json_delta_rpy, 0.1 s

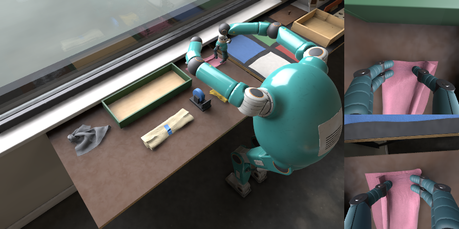R 625 -134 17, -2 1 -100, -100 -3 2, 37, tips 0 -28 145, 12 25 146, -12 27 146. L 626 90 18, -2 -1 -100, 100 3 -2, 38, tips 0 31 145, 12 -24 146, -12 -24 147. Base. Camera -252 902 1119, 49 -34 -80, -59 -80 -2

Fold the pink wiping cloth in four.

{"right": {"position": {"x": 0.7, "y": -0.5, "z": 0.8}, "grip": 0.50, "thumb": {"thumb_x": 0.0, "thumb_y": -2.6, "thumb_z": -0.6}, "index": {"index_x": 0.0, "index_y": 3.5, "index_z": 0.0}, "middle": {"middle_x": 0.0, "middle_y": 2.9, "middle_z": 0.0}}, "left": {"position": {"x": 0.8, "y": 0.7, "z": -0.8}, "grip": 0.40, "thumb": {"thumb_x": 0.0, "thumb_y": 2.3, "thumb_z": -0.8}, "index": {"index_x": 0.0, "index_y": -2.4, "index_z": -0.2}, "middle": {"middle_x": 0.0, "middle_y": -2.4, "middle_z": 0.0}}}
